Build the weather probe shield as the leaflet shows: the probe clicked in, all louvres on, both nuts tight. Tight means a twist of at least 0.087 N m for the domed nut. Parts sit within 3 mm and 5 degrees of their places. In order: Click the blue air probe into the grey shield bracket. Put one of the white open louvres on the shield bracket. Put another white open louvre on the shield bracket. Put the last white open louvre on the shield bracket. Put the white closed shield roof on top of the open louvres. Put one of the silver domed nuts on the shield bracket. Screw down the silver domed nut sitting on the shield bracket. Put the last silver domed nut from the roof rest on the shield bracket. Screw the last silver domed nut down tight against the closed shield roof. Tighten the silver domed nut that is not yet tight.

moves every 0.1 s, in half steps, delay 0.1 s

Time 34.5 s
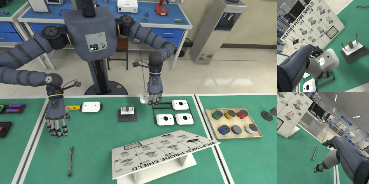C554 R428656310513592462521460411090t515493625i520596627m504600625r487601621l472600605e336624363 L527651353500600500494500600071t516495625i521409625m504409625r487409621l472413609e563632442

L403500469e462496434
L416506473e459502441
L432506478e463504453
L448506483e474500467
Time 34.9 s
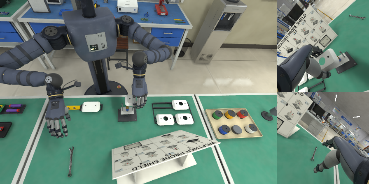C554 R428656309513592462521460411090t515493625i520596627m504600625r487601621l472600605e336625363 L507650346500600500495500600071t516495625i521409625m504409625r487409621l472413609e555631428

L463504490
L481502494
hold
hold
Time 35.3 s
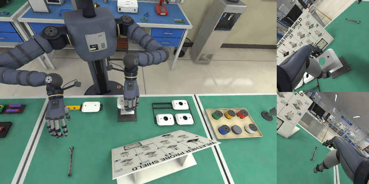C554 R428656309513592462521460411090t515493625i520596627m504600625r487601621l472600605e336624363 L498651343500600500495500600071t516495625i521409625m504409625r487409621l472413609e551631422

hold
hold
L500504503499502498500
L498508504499504496500
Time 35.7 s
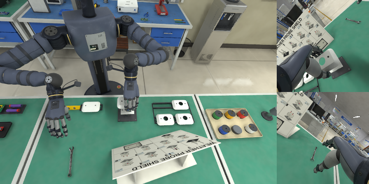C554 R428656310513592462521460411090t515493625i520596627m504600625r487601621l472600605e336624363 L499651343500600500495500600071t516495625i521409625m504409625r487409621l472413609e551631422

L500510503
L500510503500500497500
L501514502
L500520500
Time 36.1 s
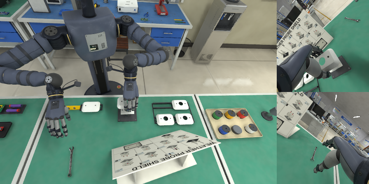C554 R428656310513592462521460411090t515493625i520596627m504600625r487601621l472600605e336624363 L498653344503600500496500600071t516495625i521409625m504409625r487409621l472413609e551632422

L500526500
L500532500
L500540500
L500546500
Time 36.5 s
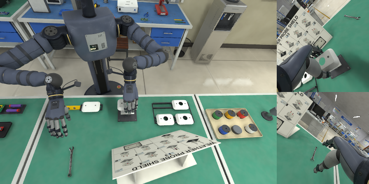C554 R428656310513592462521460411090t515493625i520596627m504600625r487601621l472600605e336624363 L498658344503600500496500600071t516495625i521409625m504409625r487409621l472413609e551634423

L500548500
L501546502
L500540500
L500534500
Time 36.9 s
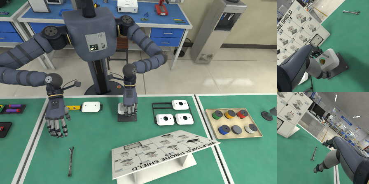C554 R428656309513592462521460411090t515493625i520597627m504600625r487601621l472600605e336624363 L499668344503600500496500600071t516495625i521409625m504409625r487409621l472413609e551640425

L500526500t498489500r501502500
L501520502
L501510502
hold
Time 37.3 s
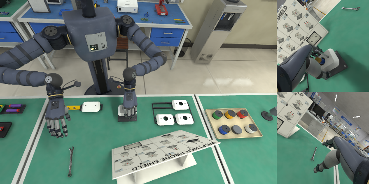C554 R428656309513592462521460411090t515493625i520597627m504600625r487601621l472600605e336624363 L499674344503600500496500600071t515495625i521409625m504409625r488409621l472413609e550643427

hold
Lt500491500i500505500m500503500
Lt500497500i500502500m500501500r500501500
Lt500501500i500499500m500499500r500499500l500499500
Lt500502500i500498500m500498500r500498500l500498500
Lt500503500i500497500m500497500r500496500l500497499
Lr500497500
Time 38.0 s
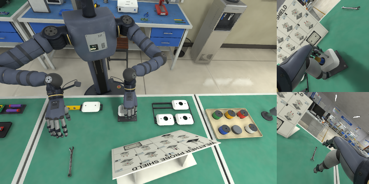C554 R428656310513592462521460411090t515493625i520597627m504600625r487601621l472600605e336624363 L499675344503600500496500600075t515497625i521407625m504407626r488407621l472411609e550643427

Lt500502500i500499500m500499500l500496499
Lt500502500l500494498
L500496500t500505500i500496500m500496500r500497500l500493498
L500476500t500507500i500494500m500494500r500494500l500493497
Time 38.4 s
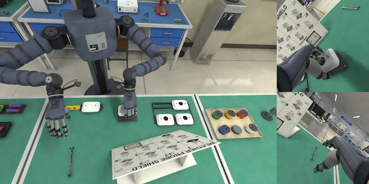C554 R428656310513592462521460411090t515493625i520597627m504600625r487601621l472600605e336624363 L499675344503600500496500600080t515500624i521406625m504406626r488405621l472408608e550643427

L500452500l500493497
L504430499e506460488
L514418499l499496498
L534416500494500499500
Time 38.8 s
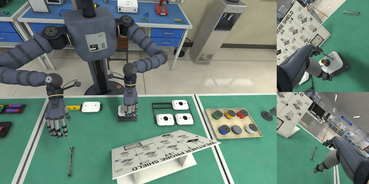C554 R428656309513592462521460411090t515493625i520597627m504600625r487601621l472600605e336624363 L499666344503600500496500600092t515507624i521400625m504400626r488399621l473401605e551639425

L554426500489500495500
L577454501482500493500
L592484500479498491500
L597510501476498490500
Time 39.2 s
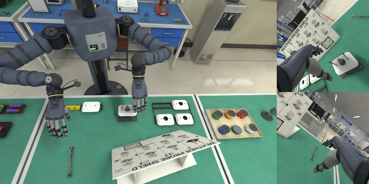C554 R428656309513592462521460411090t515493625i520597627m504600625r487601621l472600605e336624363 L512651343507599490496510599092t515507624i521400625m504400626r488399621l472402606e556632429

L596524499476500490500
L592538500477500489500e531522576
L589548500477498489500
L584554500476498490500
